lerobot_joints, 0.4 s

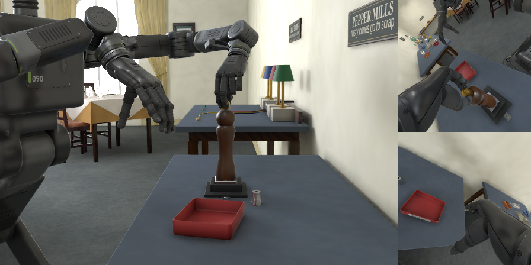R joints 76 39 -67 120 -131 97 -110, 464 -121 244, 0 0 -100, 100 0 0, 96, tips 15 -12 123, 21 106 124, 4 106 125, -13 107 122, -28 104 102. L joints 101 62 -96 88 128 -75 -66, 463 285 258, 0 0 -100, -5 100 0, 17, tips 15 -29 124, 24 -61 125, 6 -61 126, -10 -40 60, -21 -40 55. Torso joints 296. Base. Camera 975 -861 355, -46 88 -14, 89 46 -1
{"right_j1.pos": 76.1, "right_j2.pos": 39.1, "right_j3.pos": -66.6, "right_j4.pos": 120.2, "right_j5.pos": -130.8, "right_j6.pos": 96.9, "right_j7.pos": -110.0, "right_grip.pos": 100, "right_thumb_x.pos": 14.9, "right_thumb_y.pos": -12.0, "right_thumb_z.pos": 123.1, "right_index_x.pos": 21.1, "right_index_y.pos": 105.7, "right_index_z.pos": 124.2, "right_middle_x.pos": 3.9, "right_middle_y.pos": 106.3, "right_middle_z.pos": 125.3, "right_ring_x.pos": -12.5, "right_ring_y.pos": 106.7, "right_ring_z.pos": 121.6, "right_little_x.pos": -28.2, "right_little_y.pos": 104.4, "right_little_z.pos": 102.2, "left_j1.pos": 101.4, "left_j2.pos": 61.8, "left_j3.pos": -96.3, "left_j4.pos": 87.7, "left_j5.pos": 127.6, "left_j6.pos": -75.1, "left_j7.pos": -65.5, "left_grip.pos": 17, "left_thumb_x.pos": 15.4, "left_thumb_y.pos": -29.3, "left_thumb_z.pos": 124.3, "left_index_x.pos": 23.7, "left_index_y.pos": -61.1, "left_index_z.pos": 125.4, "left_middle_x.pos": 6.1, "left_middle_y.pos": -61.0, "left_middle_z.pos": 125.5, "left_ring_x.pos": -9.6, "left_ring_y.pos": -40.2, "left_ring_z.pos": 60.4, "left_little_x.pos": -20.6, "left_little_y.pos": -39.8, "left_little_z.pos": 54.5, "t1.pos": 296.5, "forward.pos": 0.0, "left.pos": 0.0, "turn_left.pos": 0.0}

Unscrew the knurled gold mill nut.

{"right_j1.pos": 76.2, "right_j2.pos": 39.0, "right_j3.pos": -66.6, "right_j4.pos": 120.3, "right_j5.pos": -130.8, "right_j6.pos": 96.9, "right_j7.pos": -110.0, "right_grip.pos": 100, "right_thumb_x.pos": 14.9, "right_thumb_y.pos": -12.0, "right_thumb_z.pos": 123.1, "right_index_x.pos": 21.1, "right_index_y.pos": 105.6, "right_index_z.pos": 124.3, "right_middle_x.pos": 3.9, "right_middle_y.pos": 106.3, "right_middle_z.pos": 125.3, "right_ring_x.pos": -12.6, "right_ring_y.pos": 106.7, "right_ring_z.pos": 121.6, "right_little_x.pos": -28.2, "right_little_y.pos": 104.3, "right_little_z.pos": 102.2, "left_j1.pos": 102.5, "left_j2.pos": 65.3, "left_j3.pos": -97.0, "left_j4.pos": 93.2, "left_j5.pos": 123.3, "left_j6.pos": -68.1, "left_j7.pos": -53.9, "left_grip.pos": 2, "left_thumb_x.pos": 16.6, "left_thumb_y.pos": -46.2, "left_thumb_z.pos": 119.5, "left_index_x.pos": 22.0, "left_index_y.pos": -52.2, "left_index_z.pos": 122.5, "left_middle_x.pos": 5.8, "left_middle_y.pos": -51.2, "left_middle_z.pos": 121.6, "left_ring_x.pos": -10.5, "left_ring_y.pos": -41.1, "left_ring_z.pos": 56.4, "left_little_x.pos": -21.0, "left_little_y.pos": -40.8, "left_little_z.pos": 51.9, "t1.pos": 296.5, "forward.pos": 0.0, "left.pos": 0.1, "turn_left.pos": 0.0}
